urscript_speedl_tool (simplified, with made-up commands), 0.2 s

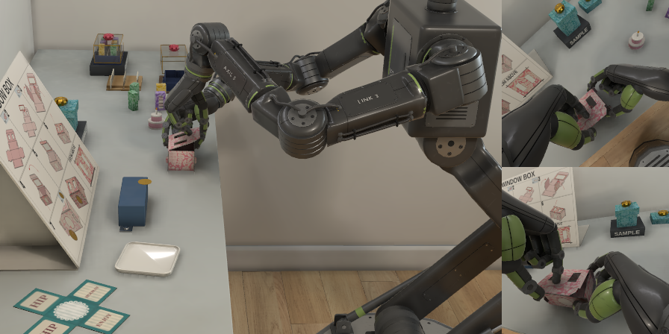R -122 718 1740, -3 64 -76, -100 -4 1, 32, tips 15 20 124, 15 88 125, 6 45 63, -10 43 56, -22 42 51. L -97 669 1701, 34 93 10, 94 -33 -11, 9, tips 15 -30 125, 15 -63 125, 6 -43 74, -9 -40 66, -21 -39 60. Base. Camera 1576, 1 41 91, 100 -4 0

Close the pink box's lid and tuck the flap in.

right: speedl(in_tool([0.000, 0.000, 0.000, 0.00, 0.00, 0.00]), a=5)
right: rq_move(211)
right: set_thumb([0.000, 0.000, 0.000])
right: set_index([0.000, 0.000, 0.000])
right: set_middle([0.000, 0.000, 0.000])
right: set_ring([0.000, 0.000, 0.000])
right: set_little([0.000, 0.000, 0.000])
left: speedl(in_tool([0.002, -0.013, -0.001, 0.00, 0.00, 0.00]), a=5)
left: rq_move(255)
left: set_thumb([0.001, -0.052, -0.011])
left: set_index([0.006, 0.052, -0.011])
left: set_middle([0.000, 0.000, -0.016])
left: set_ring([-0.001, 0.000, -0.013])
left: set_little([-0.001, 0.000, -0.015])
set_base([0.000, 0.000, 0.00])
